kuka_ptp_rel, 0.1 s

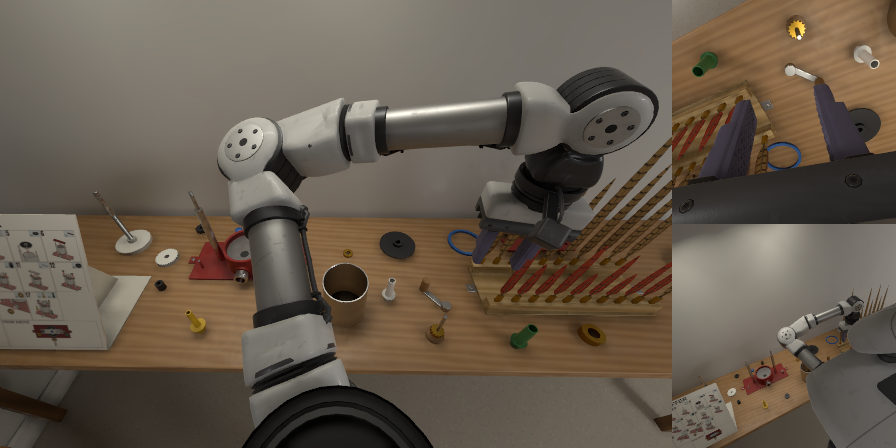R joints -23 106 65 120 63 102 88, 516 -243 285, 0 0 -100, 20 98 0, 45. Torso joints 603. Base. Camera 251 1 617, 71 1 -70, 1 -100 0

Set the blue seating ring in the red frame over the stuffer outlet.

PTP_REL {A1 -1.40, A2 -0.28, A3 2.74, A4 -1.16, A5 1.70, A6 -1.60, A7 4.69}
SET_torso({t1 1.4})
